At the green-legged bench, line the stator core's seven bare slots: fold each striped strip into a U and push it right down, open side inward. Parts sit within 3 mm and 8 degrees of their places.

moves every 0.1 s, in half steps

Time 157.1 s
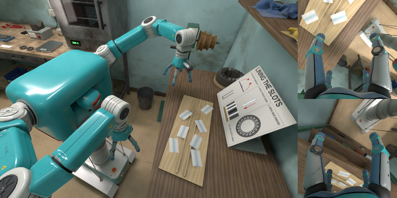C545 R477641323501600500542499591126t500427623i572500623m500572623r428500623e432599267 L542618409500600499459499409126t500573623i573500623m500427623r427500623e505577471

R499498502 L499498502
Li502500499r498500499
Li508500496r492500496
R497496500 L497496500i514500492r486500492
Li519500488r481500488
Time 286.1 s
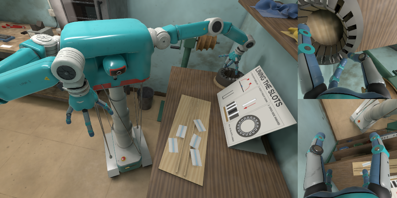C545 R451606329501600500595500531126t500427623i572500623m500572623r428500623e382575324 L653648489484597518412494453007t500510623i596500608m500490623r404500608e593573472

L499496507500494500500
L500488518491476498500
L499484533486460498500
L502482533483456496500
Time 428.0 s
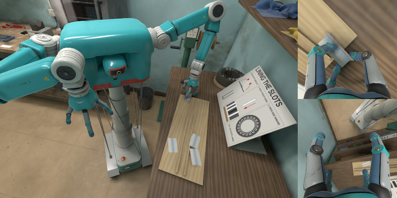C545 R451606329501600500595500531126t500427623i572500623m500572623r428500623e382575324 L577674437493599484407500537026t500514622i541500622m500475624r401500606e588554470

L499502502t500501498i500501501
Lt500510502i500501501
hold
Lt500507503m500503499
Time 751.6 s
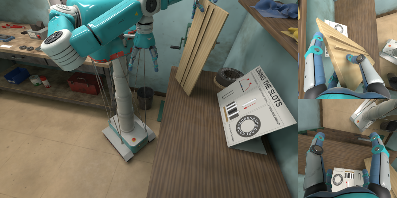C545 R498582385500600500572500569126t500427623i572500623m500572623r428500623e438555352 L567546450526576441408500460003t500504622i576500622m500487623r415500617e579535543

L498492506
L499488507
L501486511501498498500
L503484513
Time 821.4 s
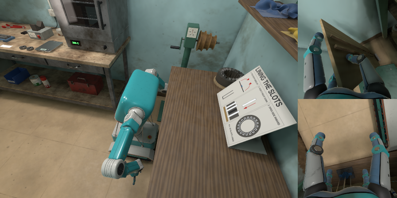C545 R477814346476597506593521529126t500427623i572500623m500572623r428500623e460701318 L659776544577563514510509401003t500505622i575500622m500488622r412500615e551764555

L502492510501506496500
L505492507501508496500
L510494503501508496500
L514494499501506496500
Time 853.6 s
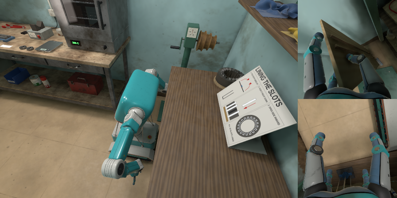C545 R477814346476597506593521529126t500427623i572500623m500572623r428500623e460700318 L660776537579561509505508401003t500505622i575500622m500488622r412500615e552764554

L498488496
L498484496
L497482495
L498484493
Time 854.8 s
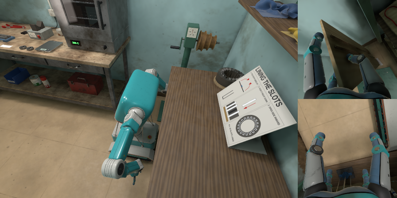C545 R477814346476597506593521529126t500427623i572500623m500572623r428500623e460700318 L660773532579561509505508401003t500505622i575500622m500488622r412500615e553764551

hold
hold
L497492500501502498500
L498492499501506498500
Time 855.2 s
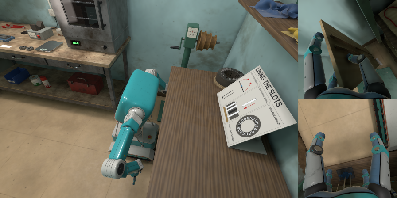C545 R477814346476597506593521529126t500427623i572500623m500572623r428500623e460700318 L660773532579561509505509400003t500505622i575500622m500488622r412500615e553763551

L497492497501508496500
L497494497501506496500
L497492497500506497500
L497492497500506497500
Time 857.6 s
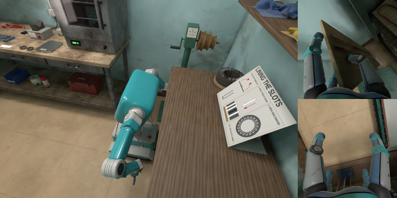C545 R477814346476597506593521529126t500427623i572500623m500572623r428500623e460700318 L659777532579561502495509400003t500505622i575500622m500488622r412500615e551764555

L495492493500506497500
L494492495500506497500
hold
hold
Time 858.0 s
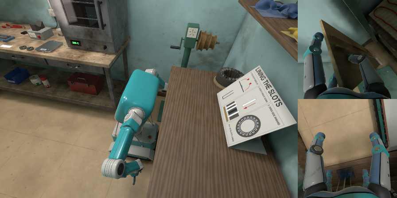C545 R477814346476597506593521529126t500427623i572500623m500572623r428500623e460700318 L658777530579561499492508401003t500505622i575500622m500488622r412500615e551764556

L497494500
hold
hold
L492492501t500476481m500534470
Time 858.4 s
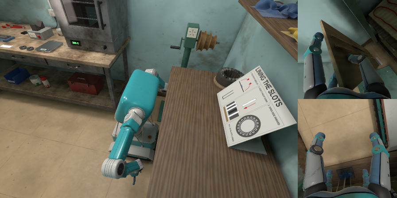C545 R477814346476597506593521529126t500427623i572500623m500572623r428500623e460700318 L658777530579561499492508401003t500505622i575500622m500488622r411500615e551764556

L484492500
L479492501
L477492502
L475492502
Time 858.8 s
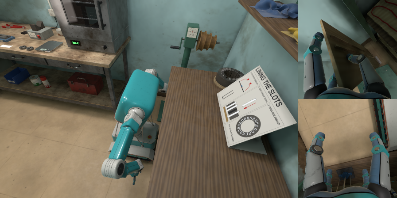C545 R477814346476597506593521529126t500427623i572500623m500572623r428500623e460700318 L655777531579561499492509401003t500505622i575500622m500488622r411500615e548765557

L475494502
L476492501
L479492501
L480494502
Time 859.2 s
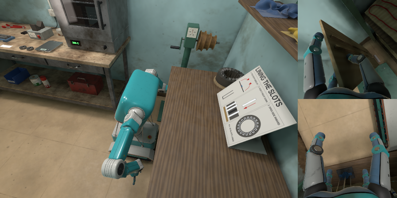C545 R477814346476597506593521529126t500427623i572500623m500572623r428500623e460700318 L650777531579561499492509401003t500505622i575500622m500488622r412500615e544767558

L482494503
L486494501
L490490500
L494486501
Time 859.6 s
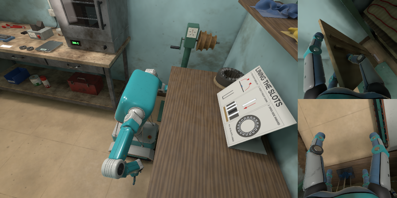C545 R477814346476597506593521529126t500427623i572500623m500572623r428500623e460700318 L647777531580561499492509401003t500505622i575500622m500488622r413500616e542768559

L497482500
L497480500
L497480500
L497480500e505492509
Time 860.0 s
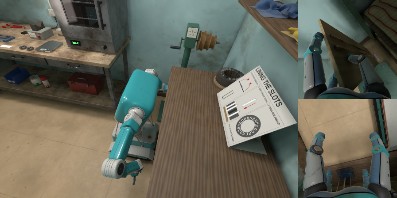C545 R477814346476597506593521529126t500427623i572500623m500572623r428500623e460700318 L647774531580561499492509401003t500505622i575500622m500488622r413500616e542767559

L496480499e505492509
L494478501e503496505
L494478501
L494476501
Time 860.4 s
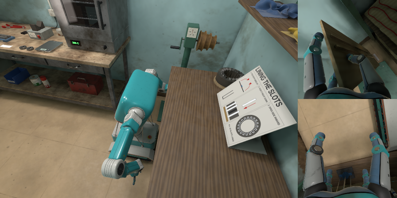C545 R477814346476597506593521529126t500427623i572500623m500572623r428500623e460701318 L647771531579561499492509401003t500505622i575500622m500488622r412500615e544766561

L494476501
L493478502
L490478502
L490478502
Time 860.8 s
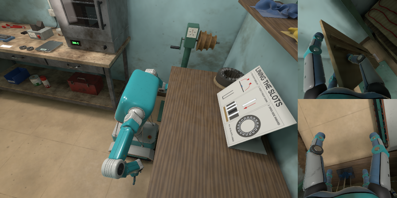C545 R477814346476597506593521529126t500427623i572500623m500572623r428500623e460700318 L645768531579561499492509401003t500505622i575500622m500488622r412500615e544765561

L490478502
L492480501
L492482501
L492484501
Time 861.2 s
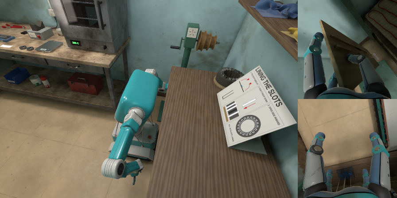C545 R477814346476597506593521529126t500427623i572500623m500572623r428500623e460700318 L644765532579561499492509401003t500505622i575500622m500488622r412500615e544765562

L492484501
L492484501
L492486501
hold
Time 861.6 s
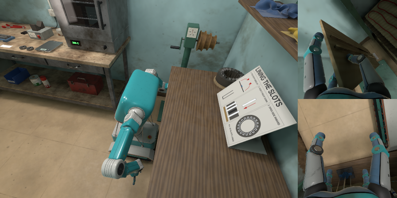C545 R477814346476597506593521529126t500427623i572500623m500572623r428500623e460700318 L643763532579561498492509401003t500505622i575500622m500488622r412500615e544765562

L497492500
hold
hold
hold
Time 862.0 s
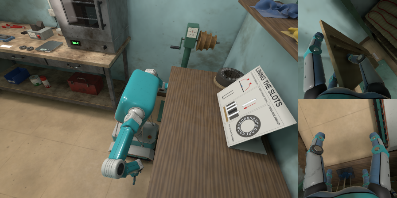C545 R477814346476597506593521529126t500427623i572500623m500572623r428500623e460700318 L643763532579561499492509401003t500505622i575500622m500488622r412500615e544765562

L514498502501506496500
L531502500500510497500
L538504501500510497500
L538504501500510497500
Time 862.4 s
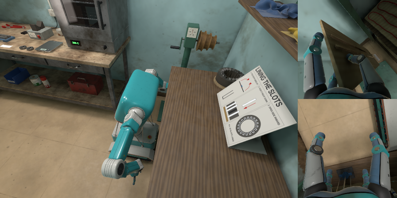C545 R477814346476597506593521529126t500427623i572500623m500572623r428500623e460700318 L648765532579561494486508401003t500505622i575500622m500488622r412500615e547763562

L538504501500510497500
L538504501501510496500
L535508495501510496500
L530516492500510497500
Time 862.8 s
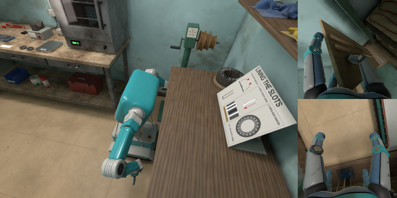C545 R477814346476597506593521529126t500427623i572500623m500572623r428500623e460700318 L656767532579561489480509402003t500505622i575500622m500488622r412500615e551761562

L529518490500510497500
L526518490500510497500e517488498
L516512493
L503510497
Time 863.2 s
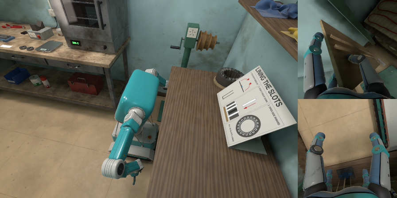C545 R477814346476597506593521529126t500427623i572500623m500572623r428500623e460700318 L663773530578561484473509404003t500505622i575500622m500488622r412500615e554759561

L497510497
L496510499
L497506497
L497500495
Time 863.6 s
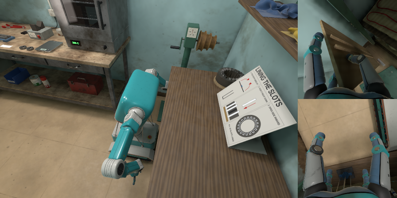C545 R477814346476597506593521529126t500427623i572500623m500572623r428500623e460701318 L662776529578561484473509404003t500505622i575500622m500488622r411500615e553760560

L492496494
L489492494
L486492498
L483492502
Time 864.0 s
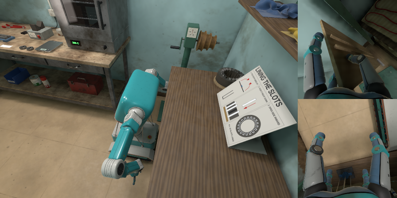C545 R477814346476597506593521529126t500427623i572500623m500572623r428500623e460701318 L661777528578561484473509404003t500505622i575500622m500488622r411500615e552761560

L483492504
L483492504
L482492503
L482492503
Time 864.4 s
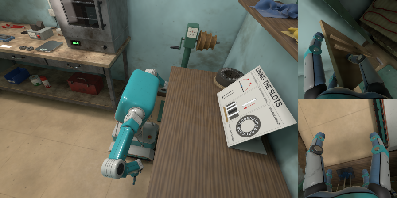C545 R477814346476597506593521529126t500427623i572500623m500572623r428500623e460701318 L658777529578561484473509404003t500505622i575500622m500488622r411500615e550762561

L482492503
L482492503
L482492503
L482494503
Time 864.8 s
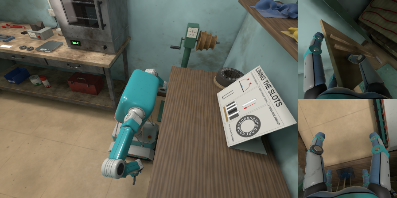C545 R477814346476597506593521529126t500427623i572500623m500572623r428500623e460701318 L654777529578560484473509404003t500505622i575500622m500488622r411500615e547763563

L482494503
L483492502
L489492501
hold
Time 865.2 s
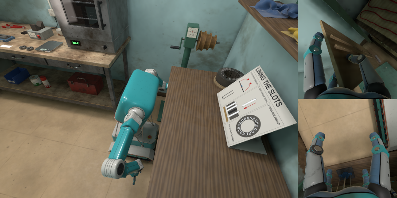C545 R477814346476597506593521529126t500427623i572500623m500572623r428500623e460701318 L651777530578561484473509404003t500505622i575500622m500488622r411500615e544764564

hold
hold
L500492500
L504490501498502499500
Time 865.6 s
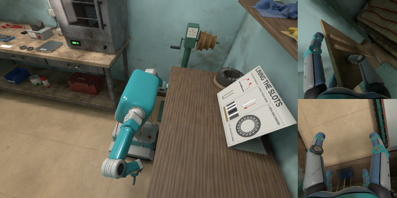C545 R477814346476597506593521529126t500427623i572500623m500572623r428500623e460701318 L651777530578561484473509404003t500505622i575500622m500488622r411500615e544764564

L507490501
L509488502497502497500
L512488502497502497500
L515488504497504497500
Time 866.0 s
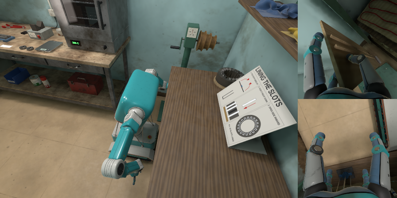C545 R477814346476597506593521529126t500427623i572500623m500572623r428500623e460701318 L653776530577561482472507404003t500505622i575500622m500488622r411500615e546763564

L516488503497504497500
L514488502496504499500
L514490502496504499500
L516490503497504497500
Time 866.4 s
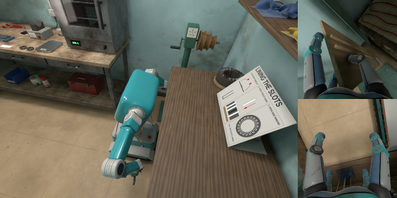C545 R477814346476597506593521529126t500427623i572500623m500572623r428500623e460701318 L657775530576561478469504405003t500505622i575500622m500488622r411500615e550760564

L516492503497504497500
L516492500496504499500
L516492500496504499500
L516492500496504499500
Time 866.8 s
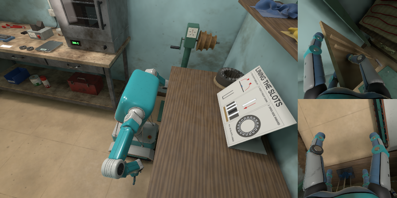C545 R477814346476597506593521529126t500427623i572500623m500572623r428500623e460701318 L661775530575561474466502406003t500505622i575500622m500488622r411500615e553758564

L516494500
L514494499496504499500m500534471
L511496499
L510494500497502497500
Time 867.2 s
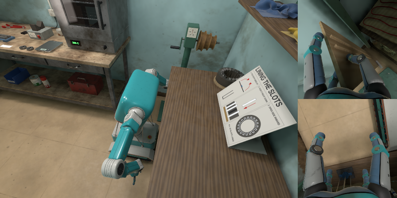C545 R477814346476597506593521529126t500427623i572500623m500572623r428500623e460701318 L664776530574561470463499407003t500505622i575500622m500488622r411500615e556756563

L507494501498502499500
L504494501498502499500
hold
L498492499
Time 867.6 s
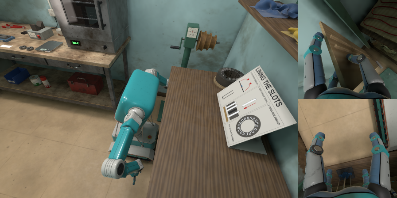C545 R477814346476597506593521529126t500427623i572500623m500572623r428500623e460701318 L666776530573561469462498407003t500505622i575500622m500488622r411500615e557756562

hold
hold
hold
hold
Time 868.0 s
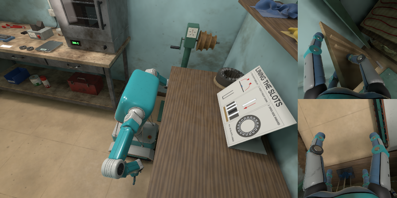C545 R477814346476597506593521529126t500427623i572500623m500572623r428500623e460701318 L666776530573561469462498407003t500505622i575500622m500488622r411500615e557756562

L497494500
L496494502498502499500
L496494502
L494494501500502497500
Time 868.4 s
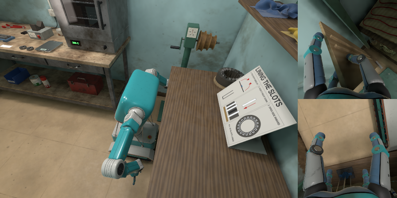C545 R477814346476597506593521529126t500427623i572500623m500572623r428500623e460701318 L666776530572561468462498408003t500505622i575500622m500488622r411500615e557755563

L493496499
L490496500
L488496498
L487496497
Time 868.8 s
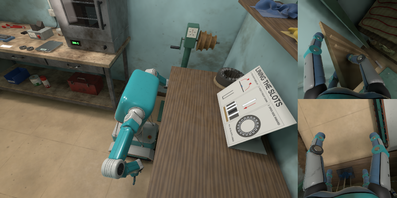C545 R477814346476597506593521529126t500427623i572500623m500572623r428500623e460701318 L664777530573561468461498408003t500505622i575500622m500488622r411500615e556756563

L488494498
L490492500
L492492501
L492494501
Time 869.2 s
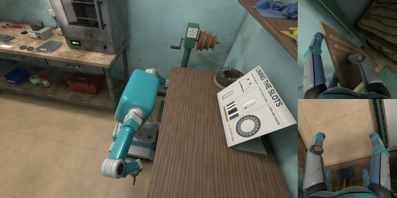C545 R477814346476597506593521529126t500427623i572500623m500572623r428500623e460701318 L662777530572561468461498408003t500505622i575500622m500488622r411500615e554757564

L492494501
L492492501
L492492501
L493492502
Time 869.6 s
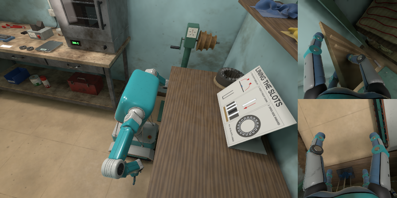C545 R477814346476597506593521529126t500427623i572500623m500572623r428500623e460701318 L661777530572561468461498408003t500505622i575500622m500488622r411500615e553758564

L493492502
L493490502
L492492501
hold
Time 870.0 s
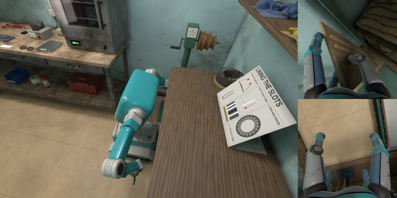C545 R477814346476597506593521529126t500427623i572500623m500572623r428500623e460701318 L660777530572561468461498408003t500505622i575500622m500488622r411500615e552758565

L492494501e497498510
L492492501e497498510
L492492501
L493492499
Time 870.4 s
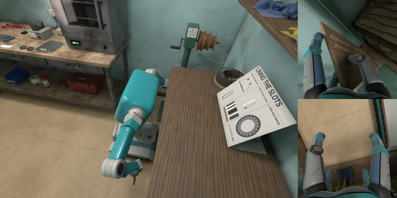C545 R477814346476597506593521529126t500427623i572500623m500572623r428500623e460700318 L659777530572561468461498408003t500505622i575500622m500488622r411500615e551758566

L494492501
L493492502
L492492501
L492492501
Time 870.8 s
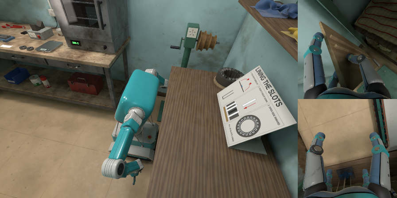C545 R477814346476597506593521529126t500427623i572500623m500572623r428500623e460700318 L657777530572561468461498408003t500505622i575500622m500488622r411500615e550758567

L492494501
L490494502t500475480m500533472
hold
L493492502
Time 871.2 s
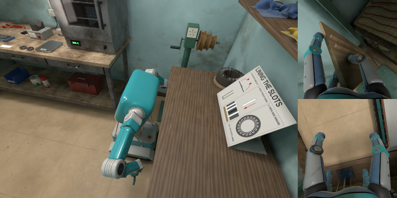C545 R477814346476597506593521529126t500427623i572500623m500572623r428500623e460700318 L656777530572561468461498408003t500505622i575500622m500488622r411500615e549759567

L493492502
L490492502
L490492502
L493492502
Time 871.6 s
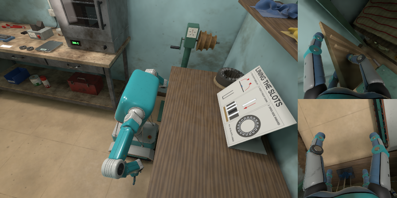C545 R477814346476597506593521529126t500427623i572500623m500572623r428500623e460700318 L655777531573561468461498408003t500505622i575500622m500488622r411500615e548759568

L493492502
L492492501
hold
hold
